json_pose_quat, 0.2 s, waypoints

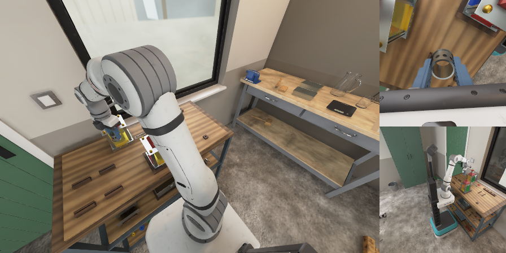R 538 182 246, 1 1 -100, -83 -55 -1, 36. Base. Camera -8 105 707, 60 -39 -70, -55 -83 0
{"arm": {"position": [0.538, 0.182, 0.246], "rotation": [0.005, -0.882, 0.472, -0.003], "gripper": 0.036}, "base": [0.000, 0.000, 0.000]}

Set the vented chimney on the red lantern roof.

{"arm": {"position": [0.473, 0.043, 0.295], "rotation": [-0.001, -0.882, 0.471, -0.003], "gripper": 0.023}, "base": [0.000, 0.000, -0.001]}
